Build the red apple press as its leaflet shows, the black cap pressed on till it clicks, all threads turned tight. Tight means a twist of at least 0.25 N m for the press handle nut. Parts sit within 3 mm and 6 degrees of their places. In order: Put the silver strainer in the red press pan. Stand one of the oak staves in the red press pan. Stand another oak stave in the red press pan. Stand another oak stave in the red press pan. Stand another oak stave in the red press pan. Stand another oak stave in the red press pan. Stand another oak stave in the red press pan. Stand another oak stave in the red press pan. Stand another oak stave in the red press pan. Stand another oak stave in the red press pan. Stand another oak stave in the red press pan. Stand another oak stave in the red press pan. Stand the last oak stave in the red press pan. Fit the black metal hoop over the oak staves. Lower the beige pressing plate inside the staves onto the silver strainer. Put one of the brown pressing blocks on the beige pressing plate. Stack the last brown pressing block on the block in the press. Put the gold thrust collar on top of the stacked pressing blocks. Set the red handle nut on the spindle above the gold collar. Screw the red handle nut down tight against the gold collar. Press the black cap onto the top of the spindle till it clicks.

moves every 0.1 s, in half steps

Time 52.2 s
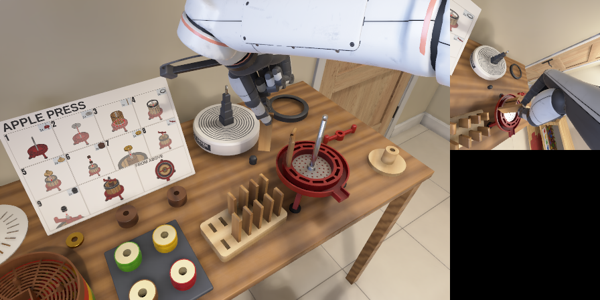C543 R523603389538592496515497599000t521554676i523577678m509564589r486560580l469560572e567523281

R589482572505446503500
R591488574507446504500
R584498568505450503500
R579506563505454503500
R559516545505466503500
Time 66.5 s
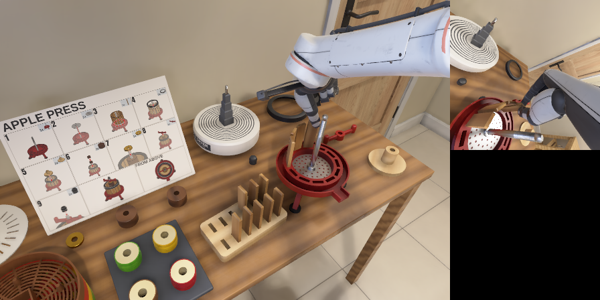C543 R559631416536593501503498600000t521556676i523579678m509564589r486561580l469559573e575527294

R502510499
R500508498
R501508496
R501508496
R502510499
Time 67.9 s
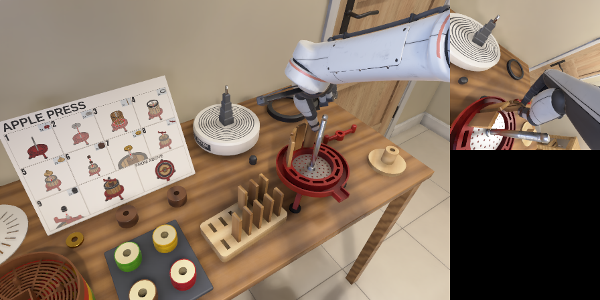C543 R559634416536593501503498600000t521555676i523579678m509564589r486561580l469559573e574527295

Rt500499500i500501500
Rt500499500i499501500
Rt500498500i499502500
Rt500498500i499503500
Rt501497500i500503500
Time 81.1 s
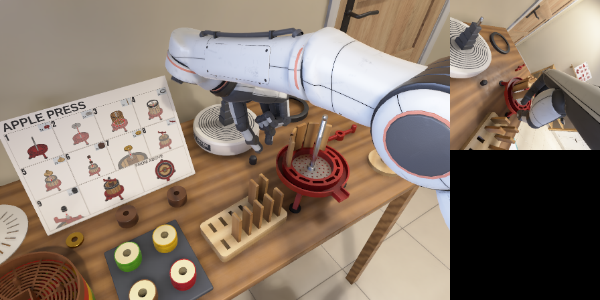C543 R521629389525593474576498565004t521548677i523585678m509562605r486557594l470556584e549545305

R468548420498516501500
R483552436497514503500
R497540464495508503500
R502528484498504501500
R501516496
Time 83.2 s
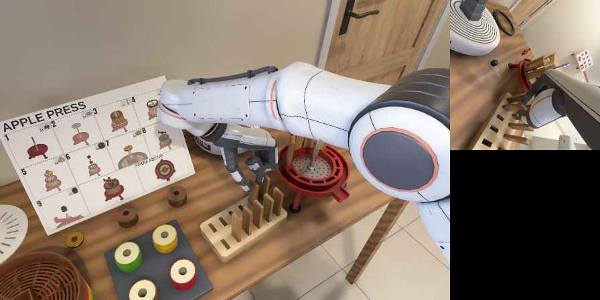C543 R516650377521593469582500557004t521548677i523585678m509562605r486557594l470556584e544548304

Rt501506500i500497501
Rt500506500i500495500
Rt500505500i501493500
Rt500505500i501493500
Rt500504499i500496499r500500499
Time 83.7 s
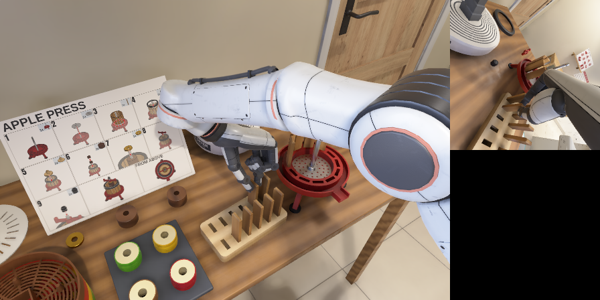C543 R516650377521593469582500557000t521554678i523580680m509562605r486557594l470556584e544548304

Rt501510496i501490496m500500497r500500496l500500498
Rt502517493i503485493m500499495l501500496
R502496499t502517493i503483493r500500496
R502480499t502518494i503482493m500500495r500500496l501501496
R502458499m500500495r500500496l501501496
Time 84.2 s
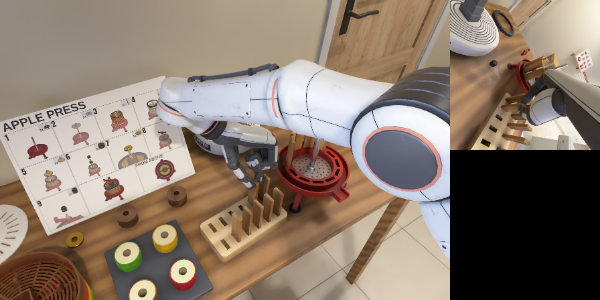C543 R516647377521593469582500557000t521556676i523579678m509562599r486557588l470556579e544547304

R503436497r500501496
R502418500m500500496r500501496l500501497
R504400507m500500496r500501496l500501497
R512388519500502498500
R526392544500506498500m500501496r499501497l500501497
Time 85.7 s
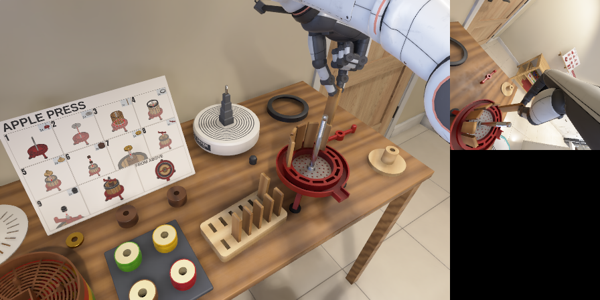C543 R568601409519593469588497547000t521556676i523579678m510564589r486560580l469559572e566543313

R568524492503504497500
R533548492
R511570497
R500582498
R500582498
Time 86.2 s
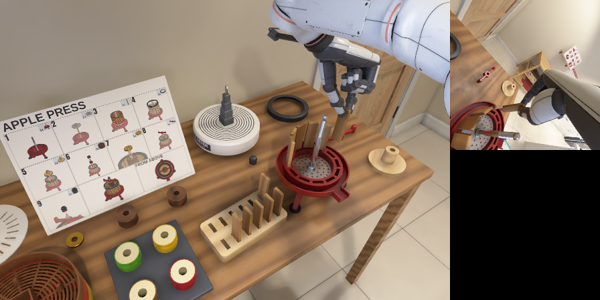C543 R574618408520593469589496546000t521556676i523579678m510564589r486560580l469559572e569541312

R501558496
R501532496
R500516498
R500510498
R500504498
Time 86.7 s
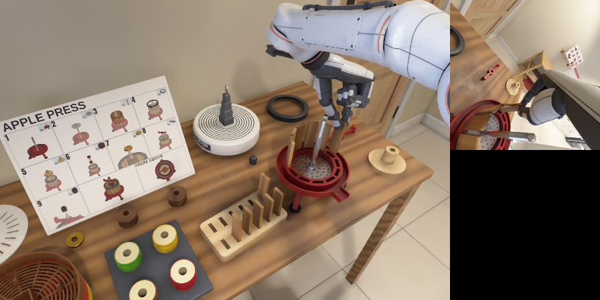C543 R574626408520593469589495546000t521556676i523579678m510564589r486560580l469559572e569542313

hold
R502498499
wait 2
R500500498500498502500
R499504498497498503500
R501506496
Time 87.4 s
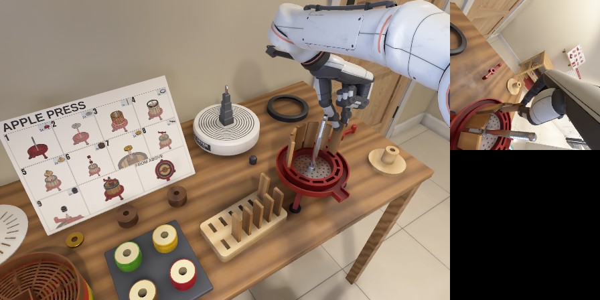C543 R573627408519593469588497547000t521556676i523579678m510564589r486560580l469559572e569542313

R503506497500498502500
R502506499
R500506498
R500510498
R500510498
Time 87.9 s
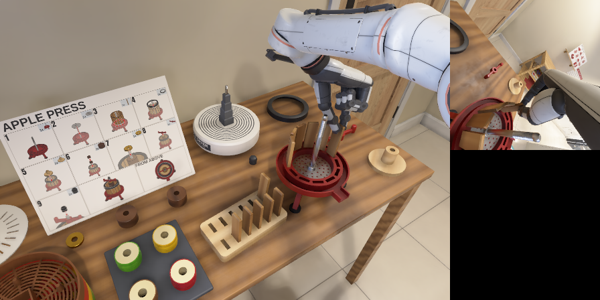C543 R573630408519593469588498547000t521556676i523579678m510564589r486560580l469559572e569542313

R502510499
R502508499
R502508499
R500510498
R500510498
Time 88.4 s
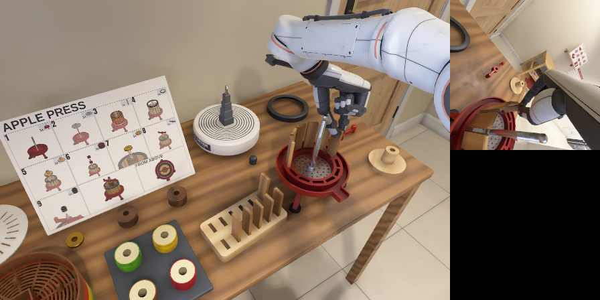C543 R573633408519593469588498547000t521556676i523579678m510564589r486560580l469559572e569543314

R502508499
R502506499
hold
R502498499
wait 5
Rt502513496i502485495r499501499
R501498496t501505498i501494498r500500499
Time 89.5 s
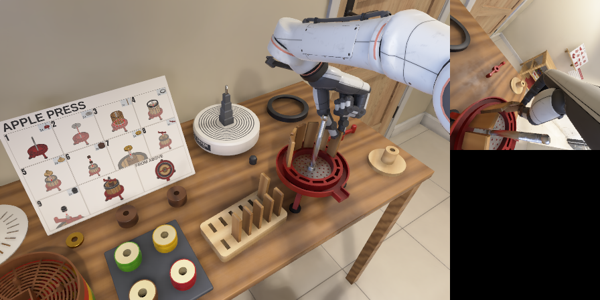C543 R574634408519593469588498547000t521556676i523580678m510564589r486561580l469559572e569543314

Rt500499500i500501500r500499500
Rt500499500i500501500r501500500
Rt500499500i500502500
Rt500498500i500502500
Rt500495500i499504500m500499502r499499502l500499501
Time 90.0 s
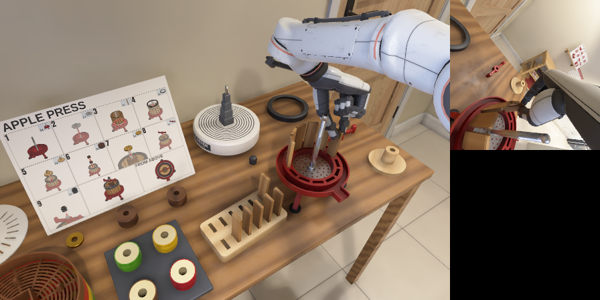C543 R573634408519593469588498547000t521553676i523582678m510564589r487560580l469559572e569543314

Rt500495500i499504500m500497505r499500505l500498505
Ri499502500m500499505r499498505l500498504
Rm499499510r500498509l501498508
R502496499r500498507l501499505
R502478499m499500504r500499507l501500504
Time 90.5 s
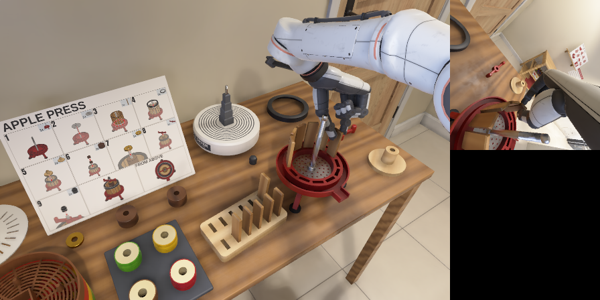C543 R574633408519593469588498547003t521549676i522585678m509561601r486557591l469556581e569543314

R500456498m500500503r500500503l501500502
R499446496502488500500m500500503r500500502l500500503
R500448494501472502500r500500501
R499454485503460503500m500501503l500500502
R501454480505452503500
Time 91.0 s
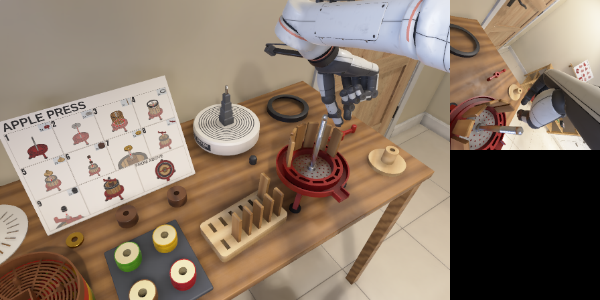C543 R573620406524594475575498567004t521549676i522585678m509562605r486557594l469556584e572534305

R499458471505450505500
R497464464505448505500
R494472459503448505500
R493476455502448507500
R491482454502448509500
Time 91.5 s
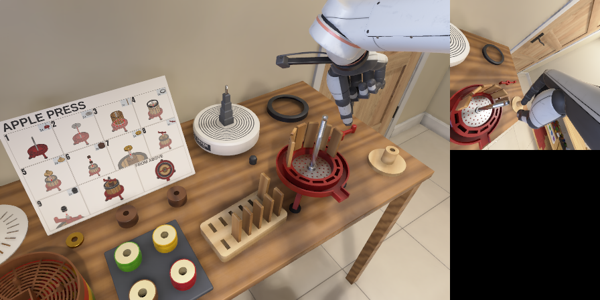C543 R572612397529595491533499594004t521549676i522585678m509562605r486557594l469556584e581520280

R489486452502448509500
R487492453502450509500
R485498453500450508500
R482502456498450508500
R479506460498450508500
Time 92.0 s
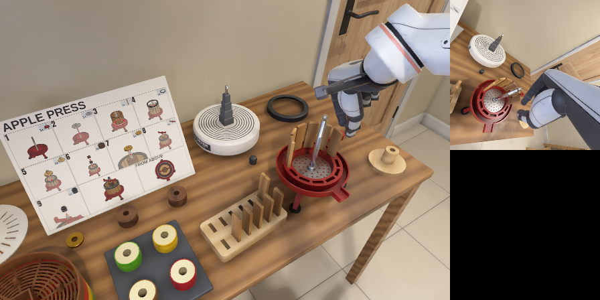C543 R566612386524597505485499599004t521548676i522585678m509562605r486557594l469556584e589516258

R482506467498456508500
R482508471496460507500
R483508475496464507500
R483508479496466507500
R481510479496466507500
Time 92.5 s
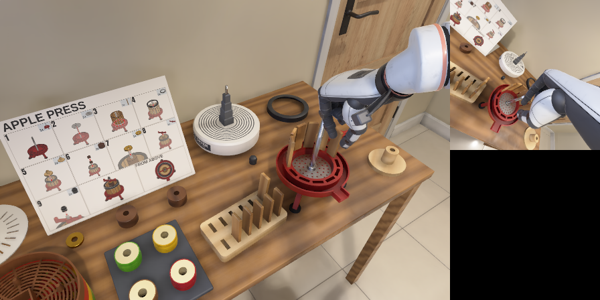C543 R561614379517598511450499587004t521548676i522585678m509562605r486557594l469556584e591516250

R480510481497466505500
R480512483497464505500
R476514482494460507500
R472518481494456507500
R469518484494452507500
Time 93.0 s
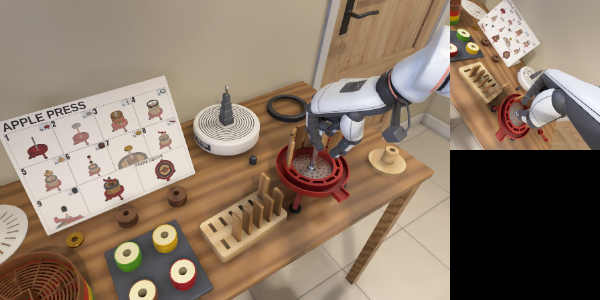C543 R554618374510599513422500562004t521548676i522585678m509562605r486557594l469556584e591516253

R467520486492448506500
R466522487492448506500
R466524487493448504500
R466524489491446504500
R465526491491448504500
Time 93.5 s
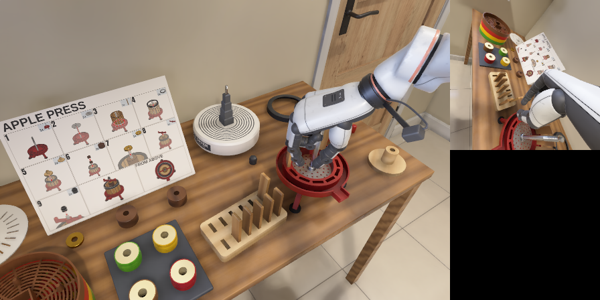C543 R544625370502599510401500517004t521548676i522585678m509562605r486557594l469556584e589517268

R464528495491448502500
R466528496491448502500
R466532498491446502500
R471532499492450500500
R471534499492450498500
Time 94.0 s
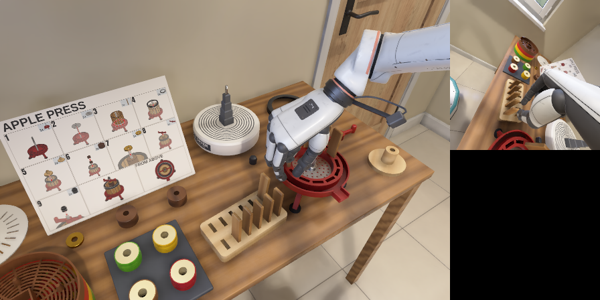C543 R535633369499600504405501468004t521548676i522585678m509562605r486557594l469556584e584523289

R477534501492454498500
R484532500494458499500
R494524500496472499500
R498516500498486500500
R500512498
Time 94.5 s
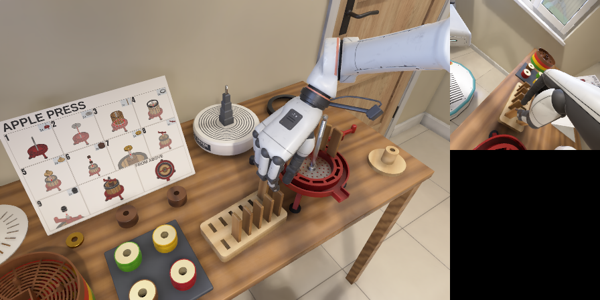C543 R532641369500600501418500443004t521548676i522585678m509562605r486557594l469556584e579531302

R502510499
hold
R502500499
R500498498500500500500
hold
R502500499
R501508502
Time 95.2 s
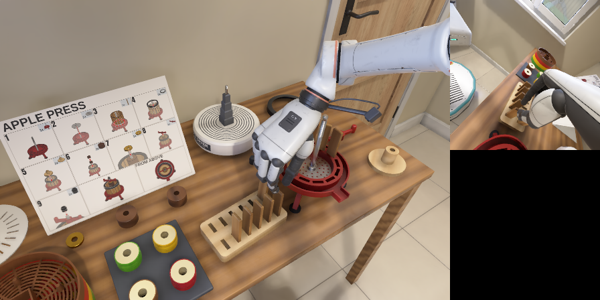C543 R532642369500600500418500443004t521548676i522585678m509562605r486557594l469556584e579531303

R500518506500498500500
R501524504
R502522500
R502520499
R500518498
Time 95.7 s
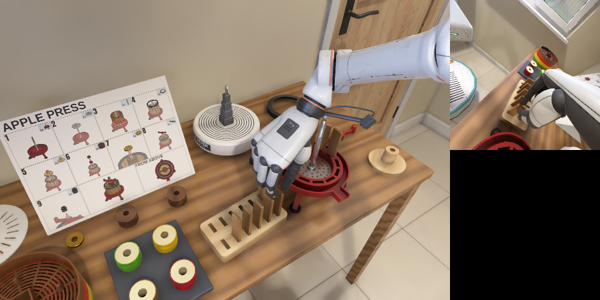C543 R532648370500600500419500442004t521548676i522585678m509562605r486557594l469556584e578534306

R500510498
R502502499
hold
hold
Rt500501500i500497500
Rt501504500i501494500
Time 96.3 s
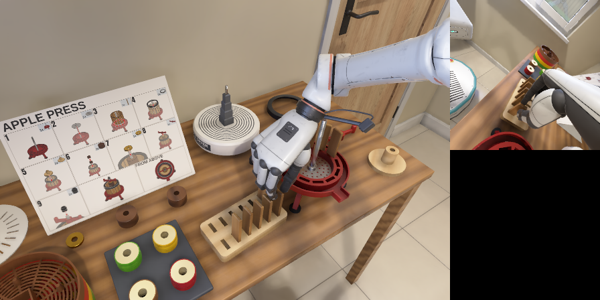C543 R532649371500600500419500442003t521549676i522584678m509562605r486557594l469556584e578534307

Ri501494500
Rt500504500i501494500
Rt500504500i501494500
Rt500502499i500496498
Rt501508497i501490496m500500497r500500497l501500498
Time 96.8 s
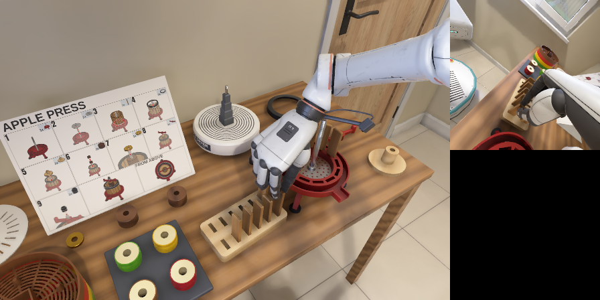C543 R532649371500600500419500442000t521552677i523578679m509562605r486557594l469556584e578534307

Rt502515494i503485493m500499495r500500496l501501496
R500496498t502517495i503484494r500500496
R500482498i503484494m500500495r500500496l501501496
R502462499m500500495r500500496l501501497
R509444498500506500500r500501496l501501497
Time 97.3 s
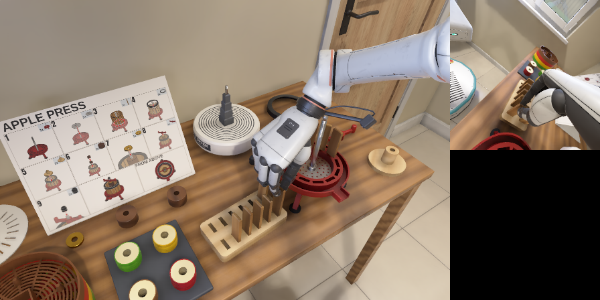C543 R532646370500600500419500442000t522554676i524577678m509562598r486557587l470557579e578533305

R517432496500512500500m500500496r500501496l500501497
R547430493500520500500m500500496r500501496l500500497
R579432491500528502500t502515495m500500496r499501496l500501497
R600442502500534502500m500500496r499501497l500501497
R613450520498538500500
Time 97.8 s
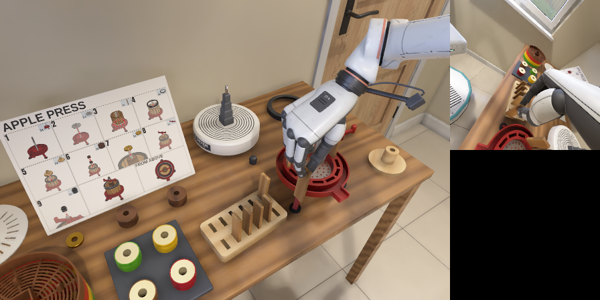C543 R547628370499600501408499461000t522554676i524577678m509562592r486559582l469559574e587524292

R611462542498538500500m500501497r500502498l500501498
R602470562498536500500
R587482581498534500500
R573492594500534498500
R550504591500530498500
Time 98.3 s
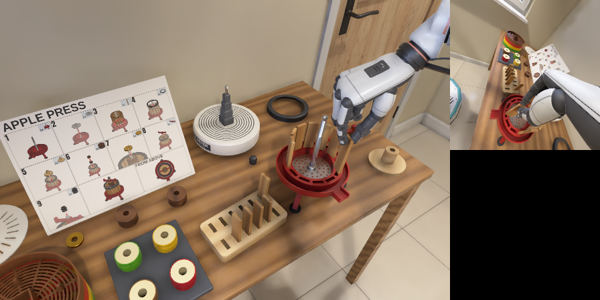C543 R573621389498600500400498495000t522554676i524577678m509563589r486560580l469560572e596527297

R527514573502524499500
R514518545502516499500
R504518517
R500516502504502499500
R498512500
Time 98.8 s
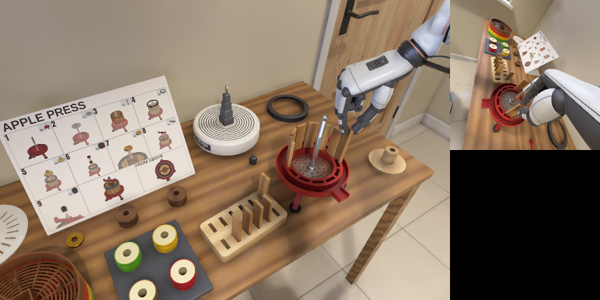C543 R577625400498600500400498508000t522554676i524577678m509563589r486560580l469560572e598532304

R499504498
hold
hold
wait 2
R500500500
R498500500
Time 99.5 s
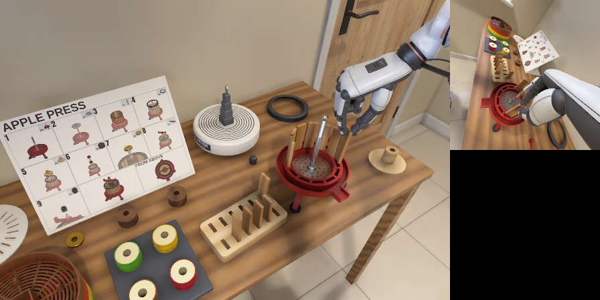C543 R577626400498600501400498508000t522554676i524577678m509563589r486560580l469560572e598531304

hold
hold
hold
R501500496500500498500
R499504496499498496500
R497508495
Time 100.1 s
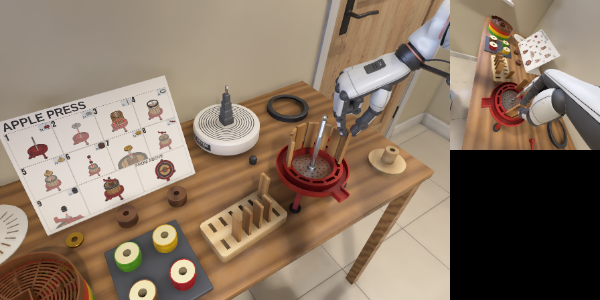C543 R576627399500600500400500507000t522554676i524577678m509563589r486560580l469560572e597531304

R499510496
R501510496
R500510498
R500510498
R500508498t503515495m500501500r499501499
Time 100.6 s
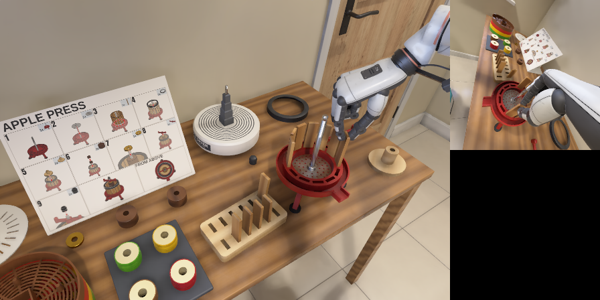C543 R576630399500600500400500507000t522554676i524577678m509563589r486560580l469560572e597532305

R500508498
R500508498
R500510498
R500510498
R500508498
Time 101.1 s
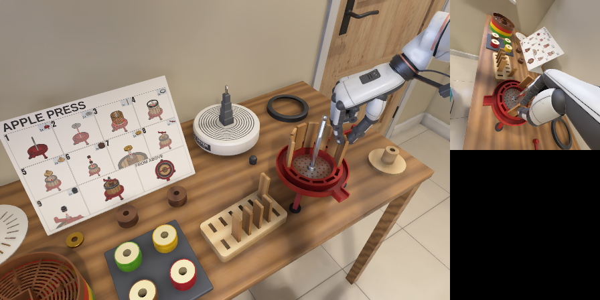C543 R576633399500600500400500507000t522554676i524577678m509564589r485561579l469560572e597533306

R500504498
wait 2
Rt502509497i501491497
Rt500501500i500499500
Rt500499500i500501500
Rt500498500i500501500
Rt500498500i500502500
Rt501498500i500503500
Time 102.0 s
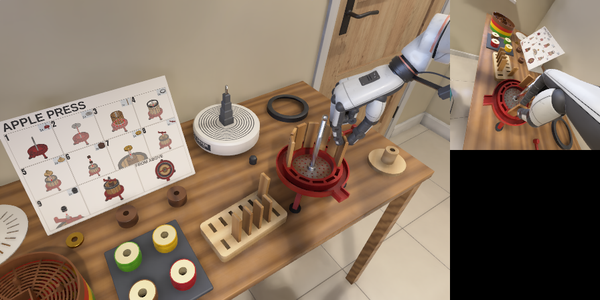C543 R576634399500600500400500507000t521551676i523580679m509564589r485561579l469560572e598533306

Rt501496500i500504500
Rt500498500i499504500m500500503r500499502l500499502
Ri499503500m500501506r501495505l501496504
Rt499500500m500499506r501497509l501497508
R500488498m500498510r500499505l501499505
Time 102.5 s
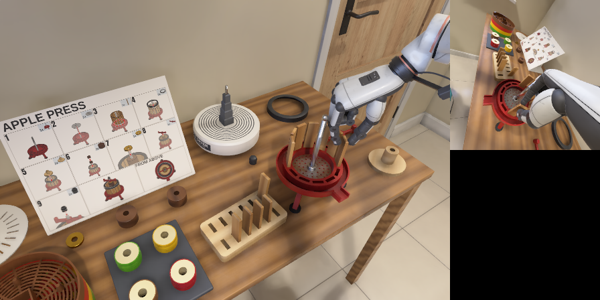C543 R576634399500600500400500507004t522549676i523585678m509564595r486557585l469556577e598533306

R500466498t500499500r500500503l500500503
R500448494500498498500m499501505r500499504l500500502
R498442485500494498500m499500503l500500502
R490450467500486500500m500500503l501500502
R476466438500480500500r500500503l501500502
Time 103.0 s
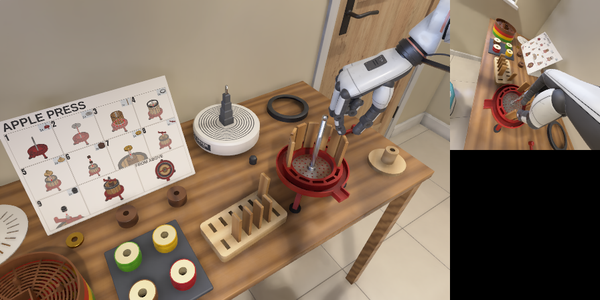C543 R575622396501600501400501502004t521548676i523585678m509562604r486556591l469557581e596529301

R457484415498474500500m500500502l500500502
R441500407498470500500r500501502l500500502
R429514414498470501500l500499502
R414524421498468501500
R407532436498468501500l501499501
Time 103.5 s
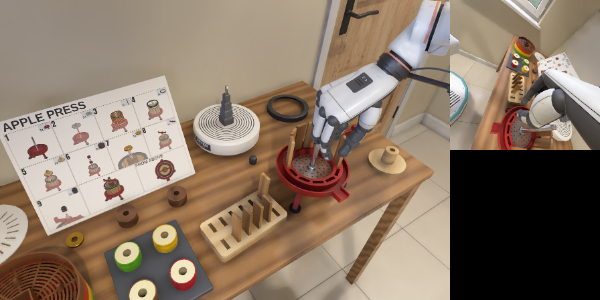C543 R559623373501600502403501475004t521548676i523585678m509562606r486557594l469556584e590523288

R398540448498468501500
R399542467498470501500
R400546479498470501500
R408544489498474501500
R426542498500478502500
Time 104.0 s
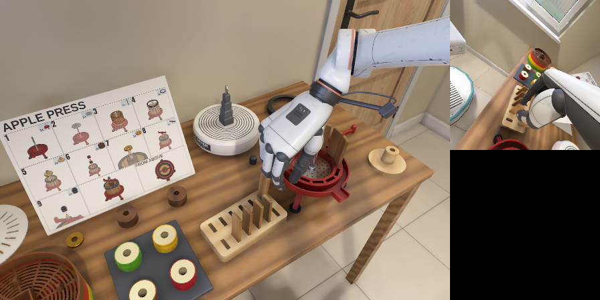C543 R531635365502600500414501448004t521548676i523585678m509562606r486557594l470555585e580527295

R454532503501486502500
R479522503501492504500
R494516500
R502512500
R502506499
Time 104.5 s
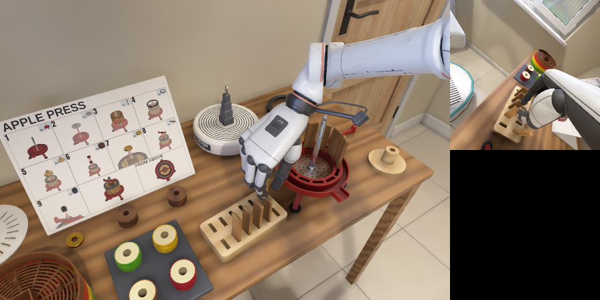C543 R524641365500600500418500442004t521548676i523585678m509562606r486557594l470555585e576530301

R502502499500500500500
hold
hold
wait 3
R502496499
hold
